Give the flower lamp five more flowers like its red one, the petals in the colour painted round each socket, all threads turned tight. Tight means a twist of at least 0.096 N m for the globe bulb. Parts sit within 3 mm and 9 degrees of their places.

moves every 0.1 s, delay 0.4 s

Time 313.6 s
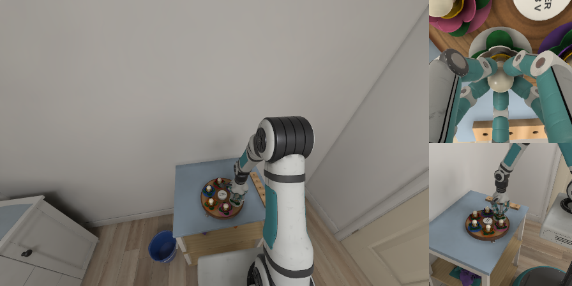C539 R535699369500600500586500550023t500481646i518494645m511516646r489516646l482494646e539549316

R501500499500551500500
R501500499500551500500
R501500499500550500500
R502500500500551500500
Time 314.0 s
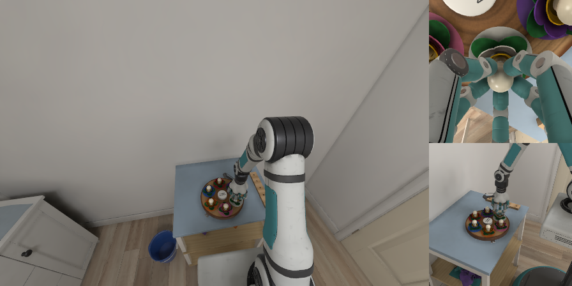C539 R535699369500600500597500475023t500481646i518494645m511516646r489516646l482494646e539549316

R502500500500548500500
R501500499500529500500t500504499i494504498r506491495
hold
R501500500500501500500
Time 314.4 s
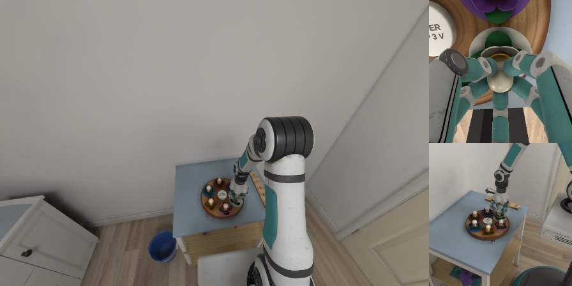C539 R535699369500600500551500414023t500481646i518494645m511516646r488516646l481494646e539549316

hold
Rt500503498i496502497m495495497r505493495l508503496
Rt500501500i498501499m499498499r502498499l503501499
R501500499500498500500t500499500i501500500m501500500r500501500l500499500
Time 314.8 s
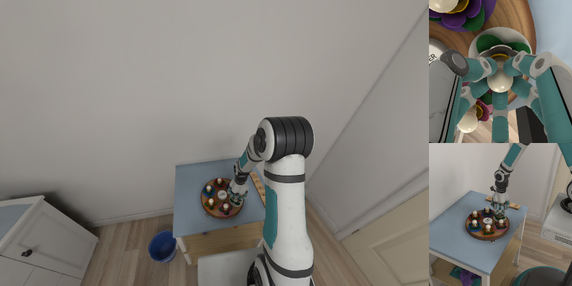C539 R535699369500600501527500404023t500481646i518495646m511516646r488516646l481494646e539549316

R501500499500497500500l499500500
R501500499500493500500t500499500m501501500r500501500l499500500
R501500499500475500500t500499500i501499500r500501500
R501500499500457500500t500496500i503498500m502503499r498502499l497499499
R501500499499450500500i504498500r498502499l497499499
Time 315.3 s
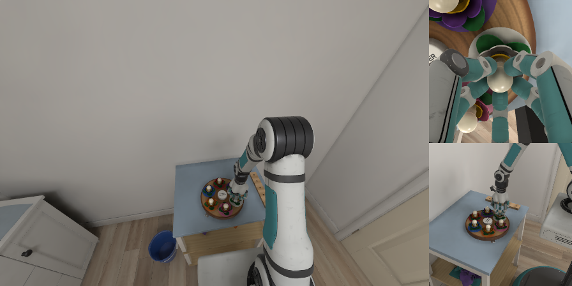C539 R535699369500600501529500404025t500480646i519494646m512517646r487517647l480493647e539549316

R500500499500449500500i503499500m501502500
R500499500500449500500m501501501
R501499499500449500500
R501499499500449500500i501500501m501500501r500501501
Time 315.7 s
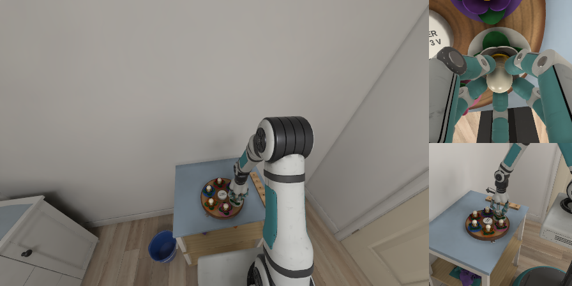C539 R535699369500600500574500433031t500476646i521493646m513519645r486519646l478492646e539549316

R501499499500449500500t500499500
R501499499500449500500
R501500499500449500500
R501500499500449500500
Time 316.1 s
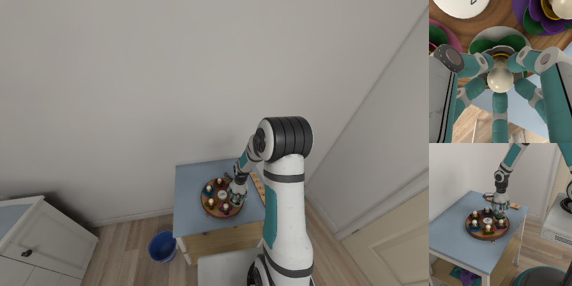C539 R535699369500600500600500505033t500476646i523493646m514520646r485520646l476492646e539549316

R501499499500449500500
R501499499500449500500
R501499499499449500500
R501500499499449500500
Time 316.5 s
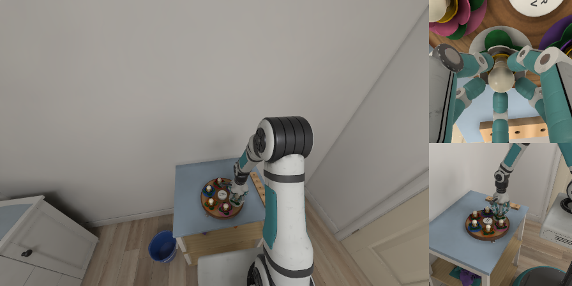C539 R535699369500600500567499574034t500475646i524493647m515520647r485521647l476492646e539549316

R501500500500449500500
R501499500500449500500
R501499499500449500500
R501499500500449500500
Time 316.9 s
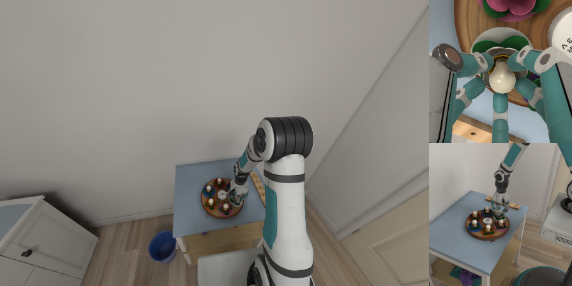C539 R535699369500600500495500600034t500475646i524493647m515520647r485521647l476492646e539549316

R501499500500449500500
R501499499500449500500
R501500499500449500500
R500500500500449500500
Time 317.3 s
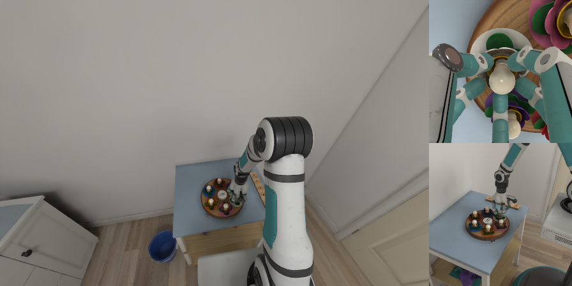C539 R535699369500600500426500567034t500475646i524493647m515520647r485521647l476492646e539549316

R500499500500452500500
R501499499500470500500
hold
hold
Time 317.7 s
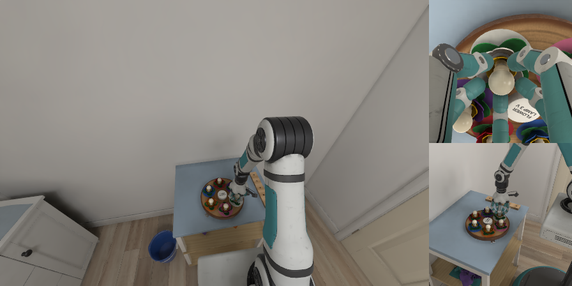C539 R535699369500600500400500495034t500475646i524493647m515520647r485521647l476492646e539550316

hold
Rt500503501i496501500m498497500r503497500l502501501
Rt500506501i495501500m497495500r503495500l506502501
Rt500505500i494502500m497495500r503495500l504502500
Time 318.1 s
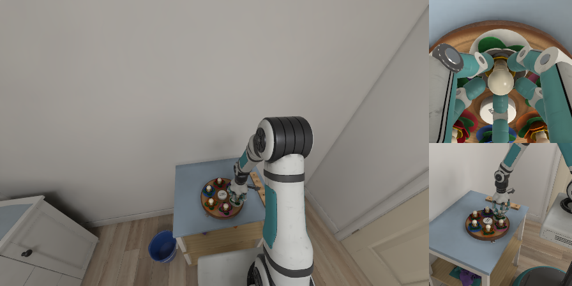C539 R535699369500600500405500469034t500475646i524493647m515520647r485521647l476492646e539550316

Rt500506499i494502499m496495499r501499499l506502499
Rt500503499i497501498m497497498r503496498l504501498
Rt500505497i494502496m495493495r506492495l508503496
Rt500507496i490503494m492490493r509488493l512504493
Rt500508496i489504494m492489493l512504493
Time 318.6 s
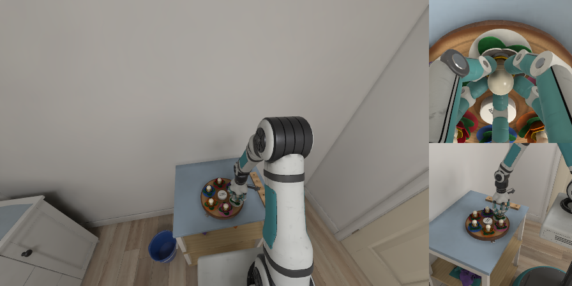C539 R535699369500600500405500469025t500481647i518494647m512517648r487518647l480493647e539550316

R501498499500511500500
R501498499500532500500
R501498499500547500500
R501498499501552500500
R501498499501552500500
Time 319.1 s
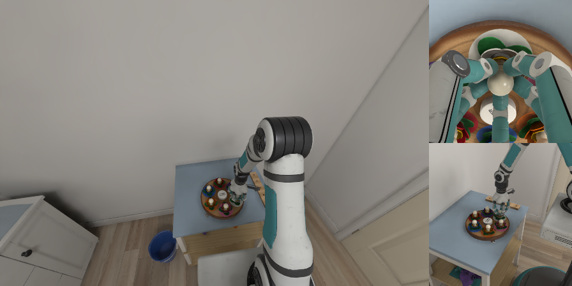C539 R535700369500600500404500471023t500482646i517494646m512516646r488517647l482494646e539550316

R501498500500551501500
R501498500500551501500
R501498500500552500500
R501498500500552500500
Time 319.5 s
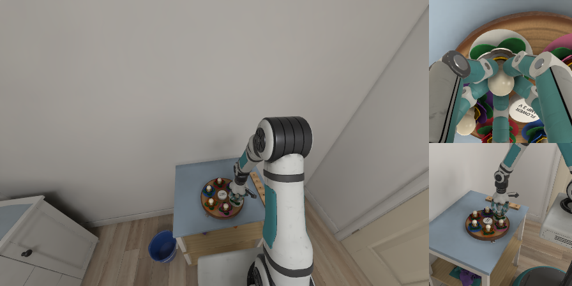C539 R535700369501600500408500540023t500482646i517494646m512516646r488517647l482494646e539550316

R501498500500552500500
R502498500501552500500
R502498500501551500500m490491493r506489494l511503495
R502498500500551500500
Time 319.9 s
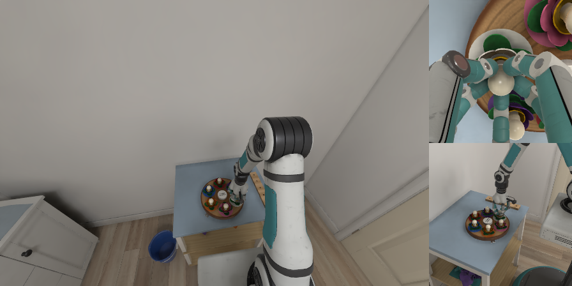C539 R535700369500600500464500593023t500482646i517494646m513515646r489517647l482494646e539550316

R502498500500552500500
R502498499500552500500i490506494m490492494r505489494
R502498499500552500500
R502498499500552500500
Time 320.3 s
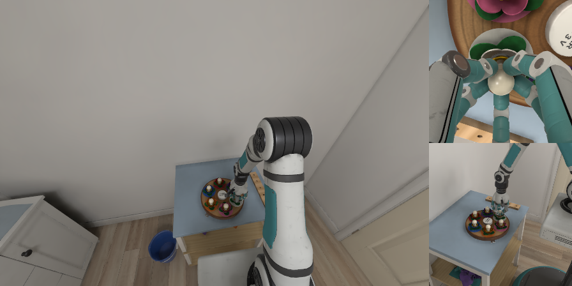C539 R535700369500600500541500591022t500482646i518494646m513515646r489516646l482494646e539550316

R502498499501551500500
R502498499501551500500
R502498499500552500500
R502498499500552500500
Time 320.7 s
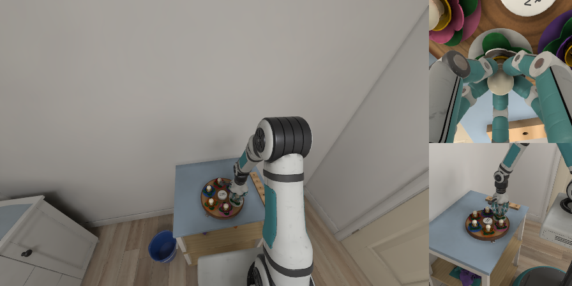C539 R535700369500600500594500535022t500482646i518494646m512515646r488516646l482493646e539550316

R502498499500552500500i491505495m492491494r507491494l511505494
R502498498500552500500
R502498498500551500500
R502498498500539500500
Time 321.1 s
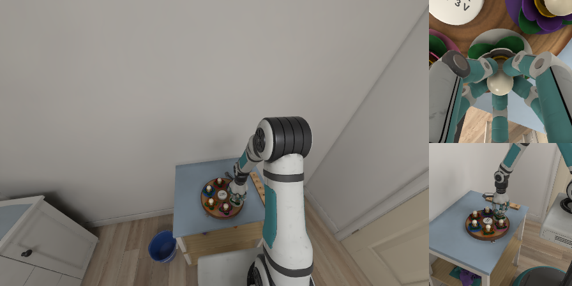C539 R535700369500600500591500458022t500482646i517494646m511515646r488516646l482493646e539550316

R501498499500519500500
hold
hold
hold
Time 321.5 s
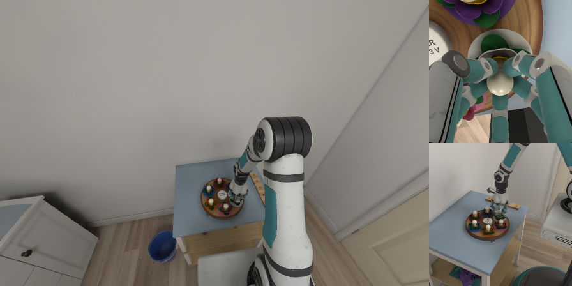C539 R535700369500600500536500407022t500482646i517494646m512515646r488516646l482493646e539550316

hold
R501497498
hold
R501497498
hold
Rt500508495i491504495m493491494r508491494l511505493
hold
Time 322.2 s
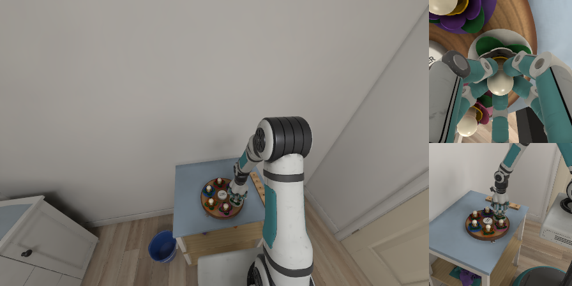C539 R535700369500600500527500404023t500482646i517494646m512515646r488516646l482493646e539550316

Rt500504498i495502498m496496497r504495497l506503497
R501497498500499500500t500500501i500501500m499500500r499500500l500500501
R501497498500498500500i501500500m500501500
R501497498500497500500t500500499r500501500l499500500
R501498498499485500500t500500499i501500499m500501499
R501499499499466500500t500500499m501501500r500501500l499500499
R501499499500453500500t500497499i504499499m503503500r498503500l497500499
R500499499500449500500t500497499i503499500m502503500l496500499
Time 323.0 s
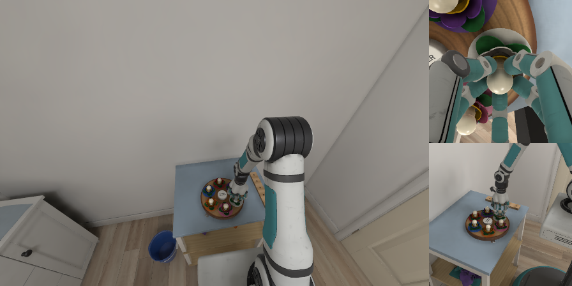C539 R535699369500600501530500405026t500479647i519494647m512517647r487517647l480492648e539550316

R500499499500449500500t500497499l497500500
R501499499500449501500l499500500
R501499499500449501500t500499500
R501499500500449500500t500500501i501500501
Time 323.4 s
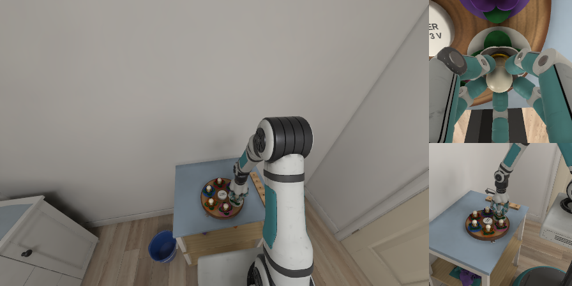C539 R535699369501600500581499441031t500476646i522493646m514519646r486519647l477492646e539550316

R500499500500449500500
R500499499500449500500
R501499499500449500500
R501499499500449500500
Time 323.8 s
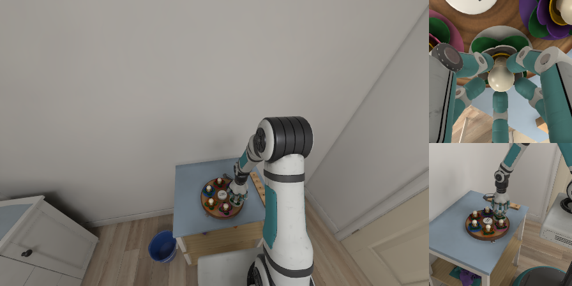C539 R535699369500600500599500515034t500475646i523493646m514520646r485520647l476492646e539550316

R501500499500449500500
R501500499500449500500
R501499499500449500500
R501499499500449500500
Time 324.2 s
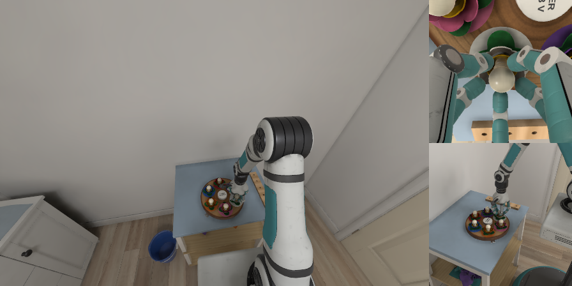C539 R535699369500600500559500581034t500475647i524493647m514520646r485520647l476492646e539549316

R501499499500449500500
R501499499500449500500
R501499499500449500500
R501499500500449500500
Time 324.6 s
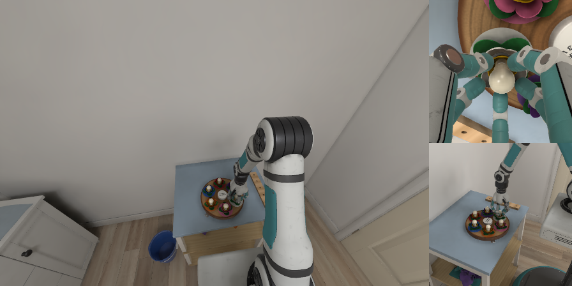C539 R535699369500600500485500599034t500475647i524493647m514520646r485520647l476492646e539549316

R501499500500449500500
R501499499500449500500
R501499499500449500500
R501499500500449500500
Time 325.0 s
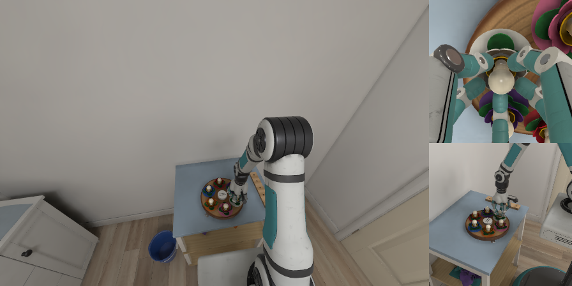C539 R535699369500600500419500559034t500475647i524493647m514520646r485520647l476492646e539549316

R501500500500461500500
R501500499500482500500
R501499499500495500500
hold
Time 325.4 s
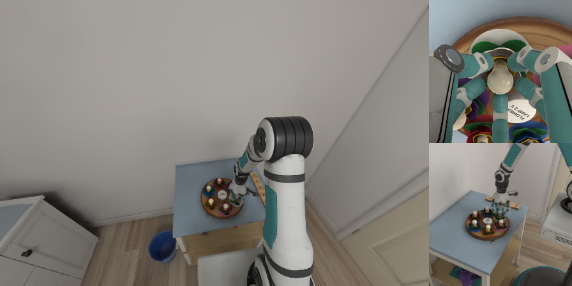C539 R535699369500600500401500484034t500475647i524493647m514520646r485520647l476492646e539549316

hold
Rt500504500i496501500m498498500r503497500l503501500
Rt500505500i495501500m498497500r503496500l504502500
Rt500505500i495501500m498497500r503495500l504502500
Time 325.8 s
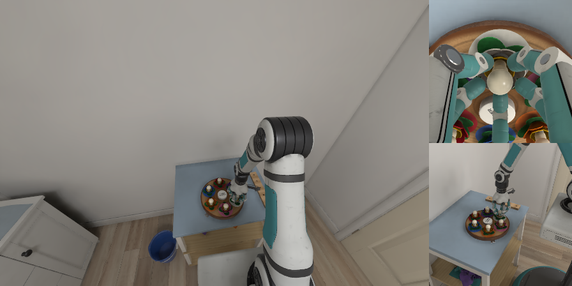C539 R535699369500600500405500468034t500475647i524493647m514520646r485520647l476492646e539550316

Rt500505500i495502500m497496500r501499499l505502500
Rt500504500i496502500l501500500
Rt500502499i498501499m499499499r503496498l502501499
Rt500504497i494502496m496495496r506491496l507502496
Rt500506496i491502495m495493495r508489495l510503495
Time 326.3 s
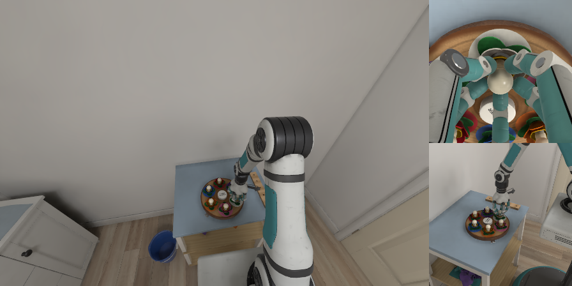C539 R535699369500600500405500468026t500480647i519494647m513517647r487518648l479493647e539549316

R500499499500512500500r507490495
R501499499500533500500i492503496
R501499499500547500500r506491495l508503496
R501499499500551500500r506490495l509503496
R501499499500552500500t500507497i490504495m494493496r506489494l510504495
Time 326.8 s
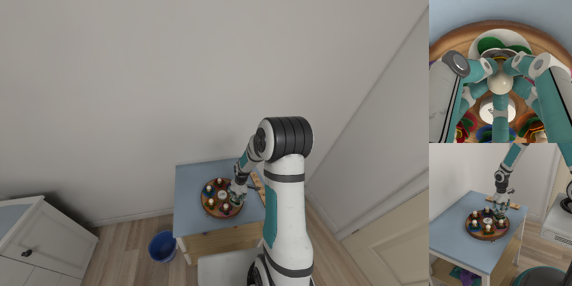C539 R535699369500600500403500476024t500481646i517494646m512516646r488517647l481494646e539550316

R501499499500552500500t500508496i489504494m493492495r507488493l511504494
R501499499500552500500m492491494
R501499499500551500500l511504494
R501499499500551500500
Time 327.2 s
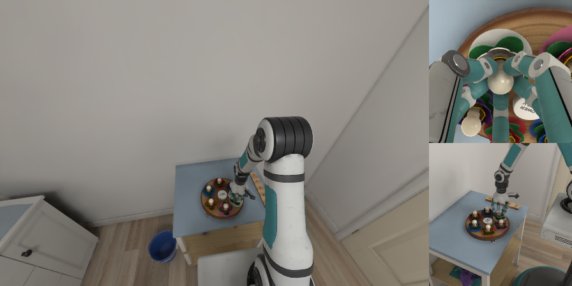C539 R535699369500600500413500548024t500482646i517494647m512516646r488517647l481494646e539550316

R502499499500552500500
R502499499500552500500
R502499499500552500500
R502499499500552500500
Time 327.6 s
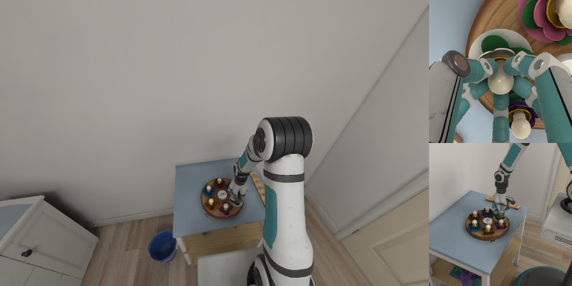C539 R535700369500600500473500596023t500482646i517494646m512516646r488517647l481494646e539550316

R502499499500551500500
R502499499500551500500
R502499499500552500500i488505493m491492494
R502499499500552500500
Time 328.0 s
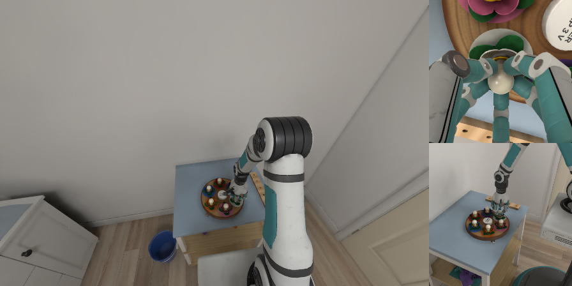C539 R535700369500600500550500587023t500482646i518494647m512516646r489517647l481494646e539550316

R502499498500552500500
R502499498500552500500
R502499498500551500500
R502499498500551500500
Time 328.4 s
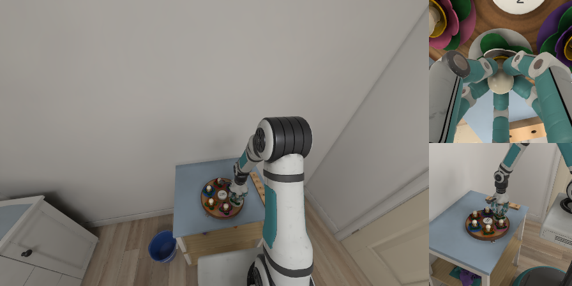C539 R535700369500600500597500525023t500482646i517494646m512516646r488517647l481494646e539550316

R502499498500552500500
R502499498500552500500r506488494
R502499498500551500500
R502499498499540500500
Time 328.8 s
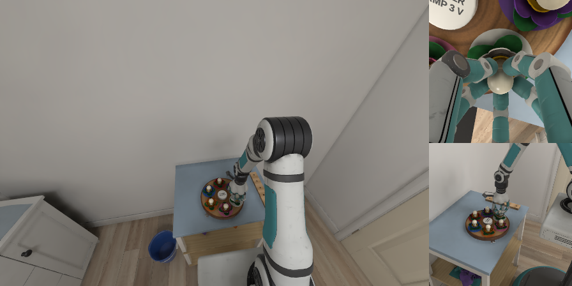C539 R535700369500600500586500449023t500481646i517494646m512516646r488517647l481494646e539550316

R501499498499519500500
hold
R501499498500500500500
hold
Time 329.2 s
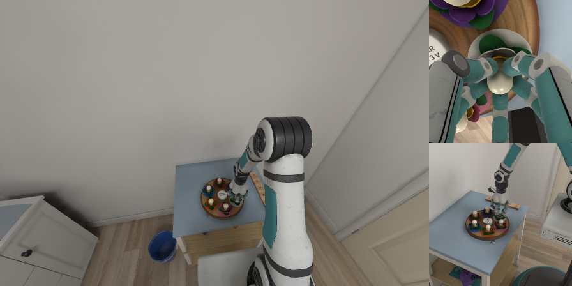C539 R535700369500600500531500405023t500481646i517494646m511516646r487516647l481493646e539550316

R501499498500499500500t500504498i494502497m496496498r504494497l506502497
R501499498500498500500t500499500i499500500m500499500r500499500l501500500
R501499498500497500500i501500500m500501500r500501500l499500500
R501499498500497500500m500501500r500501500
R501499498500485500500t500500499i501500499m500501499r500501499l499501499
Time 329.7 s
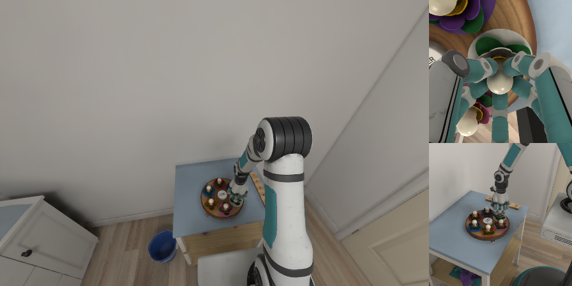C539 R535700369500600500527500404023t500481646i517494646m511516646r487516647l481493646e539550316

R500499499500466500500t500499500m501501500r499501500
R500499499500453500500t500497500i503499500m502503500r498503500l496499500
R500499499500449500500t500497499i503499500m502502500r498503500
R501499499500449500500i503499500m501501500l498499500
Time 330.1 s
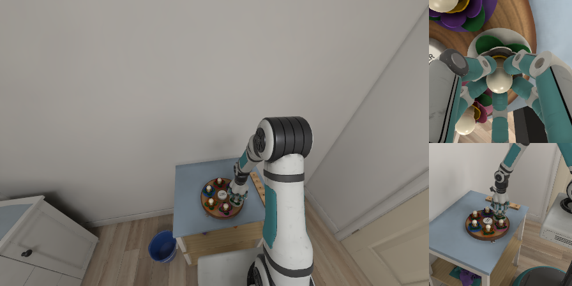C539 R535700369500600500538500407027t500479647i519493647m512517646r487517647l479492647e539550316

R501499499500449500500t500499500
R501500499500449500500m501501501
R501500500500449500500
R501499499500449500500i501500500
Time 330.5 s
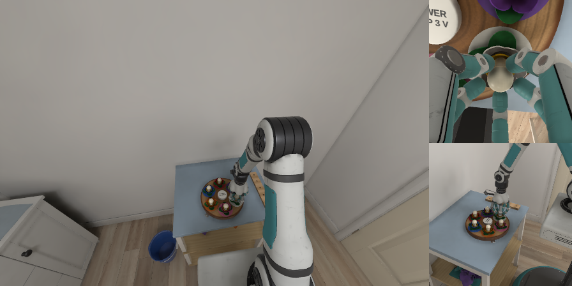C539 R535700369500600500591500458033t500476646i522493646m514519646r485520647l476492646e539550316

R501499499500449500500
R501499499500449500500
R501499499500449500500
R501499499500449500500
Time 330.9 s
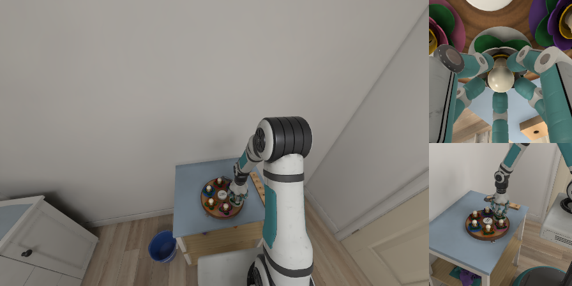C539 R535700369500600500594500534034t500475646i523492646m514520646r485521647l476492646e539550316

R501499499500449500500r501500500
R501499499499449500500
R501499499499449500500
R500500500500449500500
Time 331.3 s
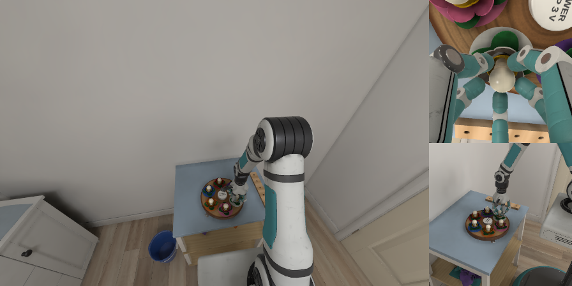C539 R535700369500600500542499591034t500475646i524492646m514520646r485521647l476492646e539550316

R501500500500449500500
R501499499500449500500
R501499499500449500500
R501499500500449500500
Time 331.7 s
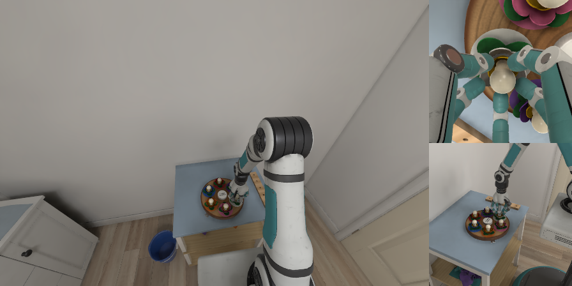C539 R535700369500600500466500594034t500475646i524492646m514520646r485521647l476492646e539550316

R501499500500449500500
R501499499500449500500
R501499499500448500500
R500499500500460500500
